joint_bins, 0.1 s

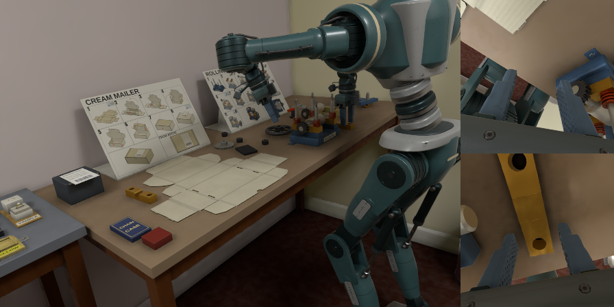R joints 87 39 -118 121 -109 66 -101, 334 -143 33, -1 0 -100, 12 -99 0, 47. L joints 91 68 -103 115 -70 80 -94, 335 248 141, -31 -27 -91, 68 -74 -1, 47. Torso joints 419. Base. Camera -609 1066 471, 79 -51 -34, -57 -81 -10

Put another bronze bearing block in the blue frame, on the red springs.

126 127 127 126 126 126 128 109 128 128 128 128 128 128 128 109 128 128 128 128
